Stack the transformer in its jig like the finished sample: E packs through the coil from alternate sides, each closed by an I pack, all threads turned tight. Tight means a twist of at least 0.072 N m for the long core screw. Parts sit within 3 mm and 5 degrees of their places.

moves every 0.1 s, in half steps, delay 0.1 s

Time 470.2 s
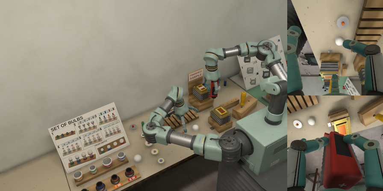C539 R576765571508600496594492466039t500477645i525514646m473515645e642701565 L529797544519598509418511557121t500527646i571459647m417452640e483747477

R506510500499502501500t499504498
R506512500t499504498
R504512498t499504498
R504514498t499504499
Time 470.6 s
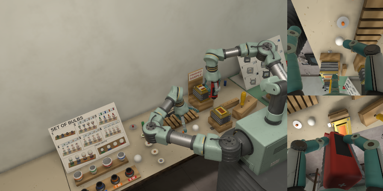C539 R576767571507600496593492465039t500477644i525514646m473515645e642702566 L529797544519598509418511557121t500527646i571459647m417452640e483747477

R504514496t499504499
R506514497t499504499
R504510498t499504499
Rt499504499
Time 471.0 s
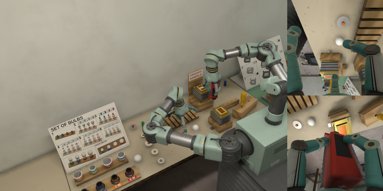C539 R576768571507600496593492465038t500478644i525514645m473515645e642703566 L529796543519598509418510557121t500527646i571459647m417452640e483747477

R503508500t499503499
R503508500499502499500t499503499
Rt499503499
R504506498t499503499
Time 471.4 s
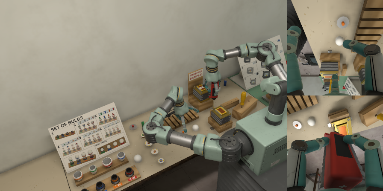C539 R576768571507600496593492464038t500478644i525514645m473516645e642703566 L529797544519598509418511557121t500527646i571459647m417452640e483747477

Rt499503499
Rt499503499
R504506498t499503499
Rt499503499
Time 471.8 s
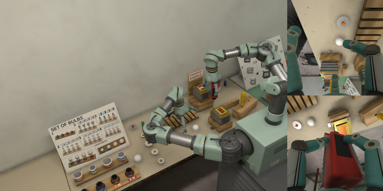C539 R576768571507600496593492464038t500478644i525514645m473516645e642703566 L529797544519598509418511557121t500527646i571459647m417452640e483747477

Rt499503499
Rt499504499
R504506498500500500500t499504499
Rt499503499
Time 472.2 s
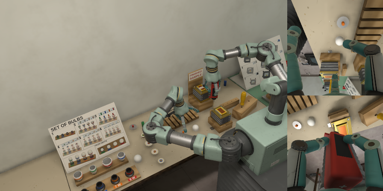C539 R576768571507600496593492464038t500478645i525514645m473516645e642703566 L529797543519598509418511557121t500527646i571459647m417452640e483747477

Rt499503498
Rt499503498
Rt499504499
Rt499503499
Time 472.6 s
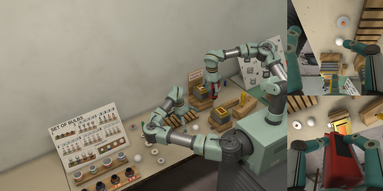C539 R576768571507600496593492464039t500478644i525514645m473515645e642703566 L529797543519598509418511557121t500527646i571459647m417452640e483747477

Rt499503499
Rt499503499
Rt499504499
Rt499504499
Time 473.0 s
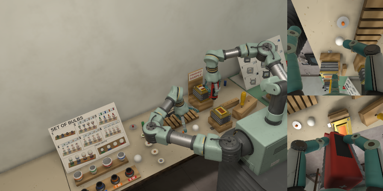C539 R576768571507600496593492464039t500478644i525514645m473515645e642703566 L529797544519598509418511557121t500527646i571459647m417452640e483747477

Rt499504499
Rt499503499
Rt499503499
Rt499503499
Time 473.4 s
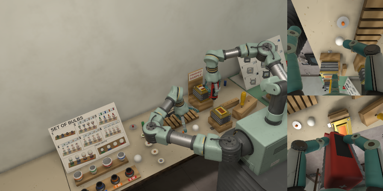C539 R576768571507600496593492464039t500478644i525514645m473516645e642703566 L529797544519598509418511557121t500527646i571459647m417452640e483747477

Rt499503499
Rt499503499
Rt499504499
Rt499504499
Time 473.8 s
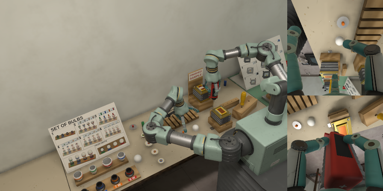C539 R576768571507600496593492464039t500478644i525514645m473515645e642703566 L529797544519598509418511557121t500527646i571459647m417452640e483747477

Rt499503499
R504506498t499503498
Rt499503498
R504508498500502500500t499504499
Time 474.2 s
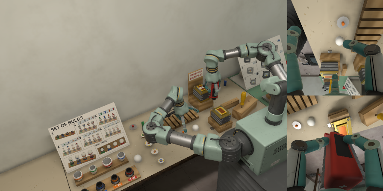C539 R576768571507600496593492464039t500478644i525514645m473515645e642703566 L529796544519598509418511557121t500527646i571459647m417452640e483747477

Rt499503499
Rt499503499
Rt499503499
Rt499503499
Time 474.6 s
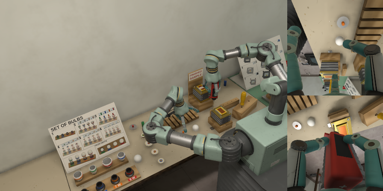C539 R576769571507600496593492463039t500478644i525514645m473516645e642703566 L529796543519598509418511557121t500527646i571459647m417452640e483747477

Rt499503499
Rt499503499
Rt499503499
R503506500500502500500t499503499
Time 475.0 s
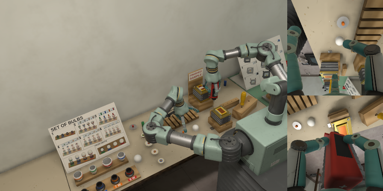C539 R576769571507600496593492463039t500478644i525514645m473515645e642703566 L529797543519598509418511557121t500527646i571459647m417452640e483747477

Rt499503499
R503508500t499503499
Rt499503499
R504506498t499503499
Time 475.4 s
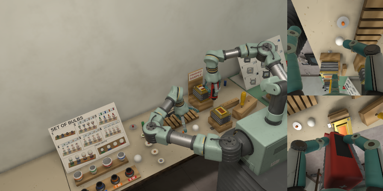C539 R576769571507600496592492463039t500478644i525514645m473516645e642703566 L529796543519598509418511557121t500527646i571459647m417452640e483747477

Rt499503499
R504506498t499503499i471496488
R504508498500502500500t499503499m530490486
Rt499503499
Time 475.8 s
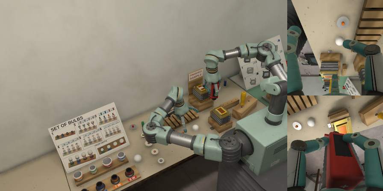C539 R576769571507600496593492463039t500478644i527510645m476520645e642703566 L529796543519598509418511557121t500527646i571459647m417452640e483747477

Rt499504499i469499488m528486486
R503496500500500500500t499504498i469501488m528483485
Rt499505499i468504489m526480485
Rt499505498i467506489m524478485
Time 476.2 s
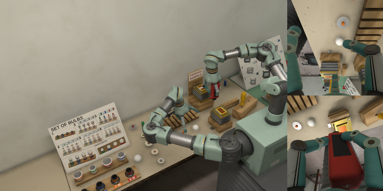C539 R576769570507600497593492464041t500477644i530505645m481525645e642703566 L528797543519598509418511557121t500527646i571459647m417452640e483747477

Rt499506498m522475485
Rt499506498i467508490m521474486
R504496501500490500500
R503496500500458500500t499507497i467509489m520473485
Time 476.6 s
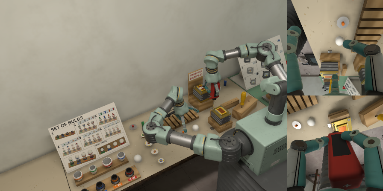C539 R576769570507600497594492466040t500477645i530506645m480524645e642703566 L529797544519598509418511557121t500527646i571459647m417452640e483747477

R503496497500426500500
R500496494500404500500t500508496i468508489m519474486
R498498493499408499500
R500498494499436499500i472502490m525481486
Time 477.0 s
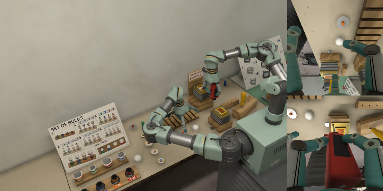C539 R576769570508600500599492507039t500477644i524514645m471513646e642702565 L529797544519598509418511557121t500527646i571459647m417452640e483747477

R501498496500466500500t499508497i475499490m528486486
Rt499507498i476496490m530489486
Rt499507498i478495490m531491486
Rt499507498i478494490m532492486
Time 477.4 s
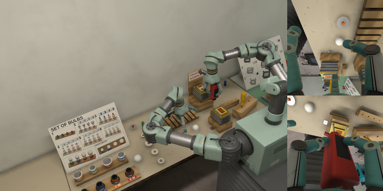C539 R576769570508600501597492522038t500478644i521516645m469510646e641702565 L529797543519598509418511557121t500527646i571459647m417452640e483747477

Rt499507497
R503492500500500500500t499506497i478493490m533493485
R503480500t499506497
R506462503500502500500t499506498i478492490m533494486
R515438511501508501500t499506498
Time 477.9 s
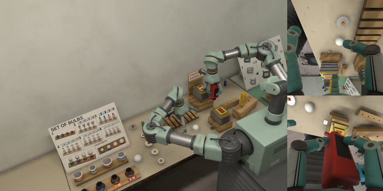C539 R576767570508600501597492522038t500478644i522515645m470511646e642701564 L528797544519598509418511557121t500527646i571459647m417452640e483747477

R534430528500518500500t499506498m533494485
R562438557500536500500t499506497
R593458582500552500500t499506498m533494485
R618476599500566500500t499506498i476493489
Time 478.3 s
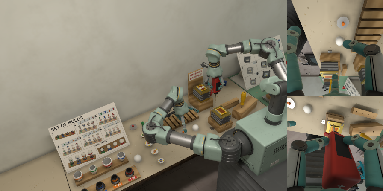C539 R582758577508600500599492508038t500478644i524515646m471512646e648697563 L528796543519598509418511557121t500527646i571459647m417452640e483747477

R633488603501572499500t499505498m533494485
R646494595500576497500t499505498
R654498581500578497500t499505498
R661504563499578499500t499505498i474494488
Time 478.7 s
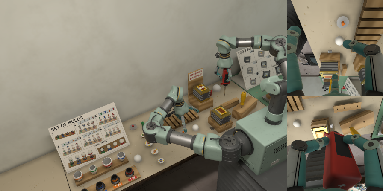C539 R603757592508600496595491470038t500478645i524514646m472514646e664698566 L529797544519598509418511557121t500527646i571459647m417452640e483747477

R669518546499580499500t499505498m532493485
R674544532500578497500t499505498
R668572518500574497500t499505498m532494485
R649594509500564497500t499504498
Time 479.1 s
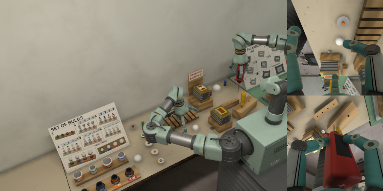C539 R628763599506600493575491435038t500478645i525514646m472514646e685703565 L529796544519598509418511557121t500527646i571459647m417452640e483747477

R616596500499550499500t499504498
R575580498500532500500t499504498i473494488m532494485
R539554495500518500500t499504499
R515528495t499504499
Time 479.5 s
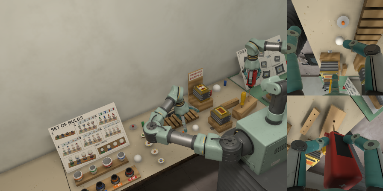C539 R643776599505600492559491420038t500478644i525514646m473514646e699712565 L529796544519598509418510557121t500527646i571459647m417452640e483747477

Rt499504499
Rt499504498
Rt499504498
Rt499504498
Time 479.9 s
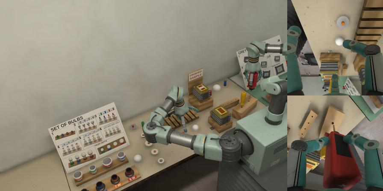C539 R644778599505600492558490419038t500478644i525514646m473514646e700713565 L529796544519598509418510557121t500527646i571459647m417452640e483747477

Rt499504498
Rt499504498
Rt499504498
R497494497t499503499
Rt499503499
Rt499503499
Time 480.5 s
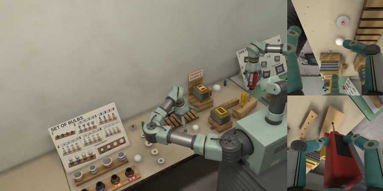C539 R644778599505600492558490419038t500478644i525514646m473514646e700713565 L529796544519598509418510557121t500527646i571459647m417452640e483747477

R498494496t499504498
Rt499504498i472494487
Rt499504498
Rt499504499
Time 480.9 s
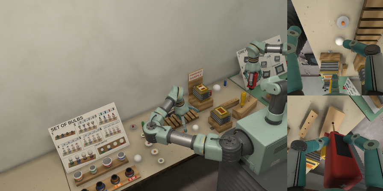C539 R643778599505600492558490419038t500478644i525514646m473514646e700713565 L529796544519598509418510557121t500527646i571459647m417452640e483747477

Rt499503499
R500498497t499504499
R500500497500498500500t499504498
R500504497500496500500t499504498
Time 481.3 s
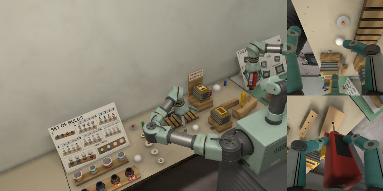C539 R643778599505600492558490419038t500478644i525514646m473514646e700713565 L529796544519598509418510557121t500527646i571459647m417452640e483747477

R498506496500494500500t499504498m532495485
R498508496t499503499
R498508496t499503499
R500510497t499503499
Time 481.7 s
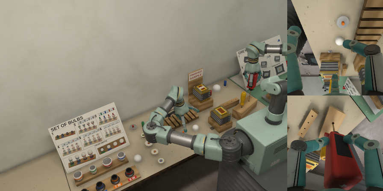C539 R643780599505600492560490421038t500478644i525514646m473515646e700714565 L529796544519598509418510557121t500527646i571459647m417452640e483747477

R500510497t499504499
R500510497t499504499
R500508497t499504499
R500506497t499504498
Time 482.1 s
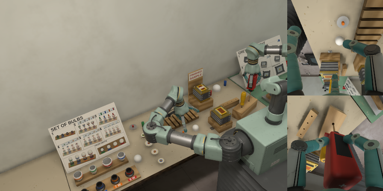C539 R643782599505600492560490421038t500478645i525514646m473515646e700715566 L529796544519598509418510557121t500527646i571459647m417452640e483747477

Rt499503498
Rt499503498
Rt499503499
Rt499503499
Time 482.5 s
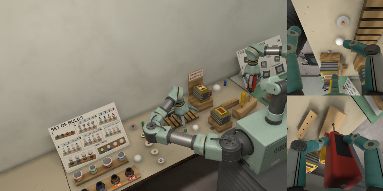C539 R643783599505600492560490421038t500478645i525514646m473515646e700716566 L529796544519598509418510557121t500527646i571459647m417452640e483747477

Rt499503499
R500496497t499504499
Rt499504499
Rt499504499
R500504497t499503498
R500514497t499503498
R500532497t499503499
R500548497t499503499
R500558497t499503499
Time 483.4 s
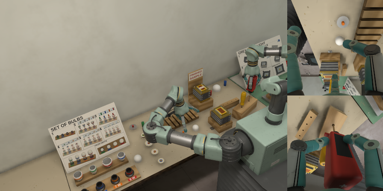C539 R643786599505600492560490421038t500478644i525514646m473515646e700718566 L529796544519598509418510557121t500527646i571459647m417452640e483747477

R500562497t499504499m532494486
R500552497t499504499
R500536497t499503499
R498518496t499503498
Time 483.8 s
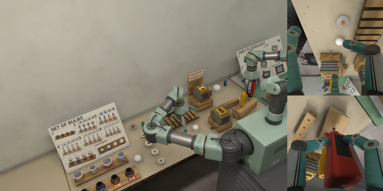C539 R643796599505600491560490421038t500478645i525514646m473515646e700723568 L529797544519598509418511557121t500527646i571459647m417452640e483747477

Rt499503498
Rt499504498
Rt499503499
R500496497t499503499
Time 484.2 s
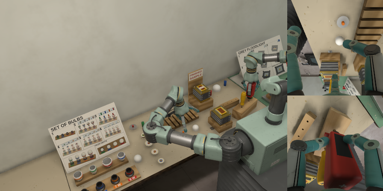C539 R643798599505600492560490421038t500478644i525514646m473515646e700723568 L529796544519598509418510557121t500527646i571459647m417452640e483747477

Rt499503499
R500498497t499503499i478492490m526493489
Rt500501500i491498497m510498497
Rt500499500i500501500m499500500
Rt500498500i501502500m498501500
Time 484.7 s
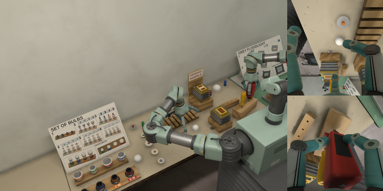C539 R643798599505600492560490421041t500476644i527514646m471515646e699723568 L529796544519598509418510557121t500527646i571459647m417452640e483747477

Rt500497500i502502500m498502500
Rt500496500i502503500m497502500
Rt500486501i510507500m491507500
Rt500484502i511508501m491506501
Rt500487502i508505501m494504501
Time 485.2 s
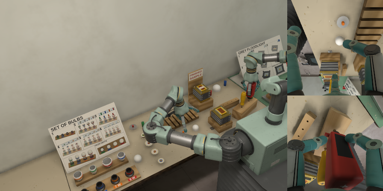C539 R643798599505600492560490421057t500467645i533518646m466519646e699723568 L529797544519598509418511557121t500527646i571459647m417452640e483747477

Rt500493501
hold
Rt500498500
hold
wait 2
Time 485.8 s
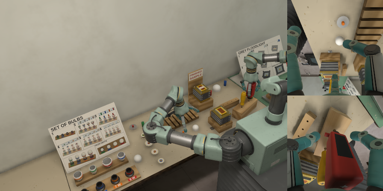C539 R643798599505600492560490421072t500456647i538522647m462522647e699723568 L529796544519598509418510557121t500527646i571459647m417452640e483747477

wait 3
R500496497
R500488497
R500476497
R500458497
R500442497
R500430497
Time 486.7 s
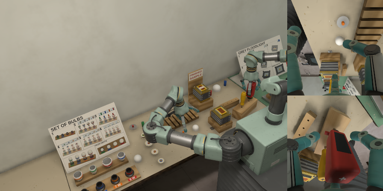C539 R643793599505600492560490421072t500456647i538522647m462522647e700721567 L529797544519598509418511557121t500527646i571459647m417452640e483747477

R500424497
R500422497e490456491
R500424497
R500426497
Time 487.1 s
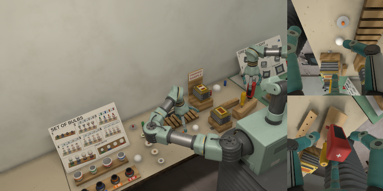C539 R643782599505600492560491421072t500456647i538522647m462522647e700715566 L529796544519598509418510557121t500527646i571459647m417452640e483747477

R500430497
R500442497
R501454499
hold
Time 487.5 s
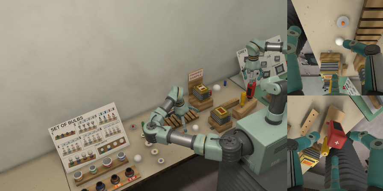C539 R643773599505600492560490421072t500456647i538522647m462522647e699710564 L529796544519598509418510557121t500527646i571459647m417452640e483747477

R501484499
R500492497
hold
hold
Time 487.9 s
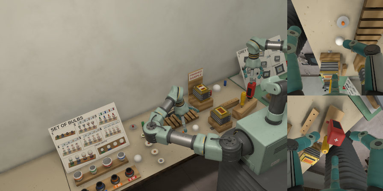C539 R643772599505600492560490421072t500456647i538522647m462522647e699709564 L529797544519598509418511557121t500527646i571459647m417452640e483747477

hold
hold
hold
hold
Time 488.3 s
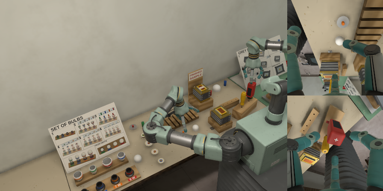C539 R643772599505600492560490421072t500456647i538522647m462522647e699709564 L529796544519598509418510557121t500527646i571459647m417452640e483747477

hold
hold
hold
hold
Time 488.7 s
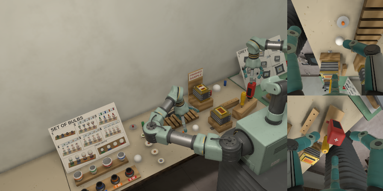C539 R643772599505600492560490421072t500456647i538522647m462522647e699709564 L529796544519598509418510557121t500527646i571459647m417452640e483747477

done
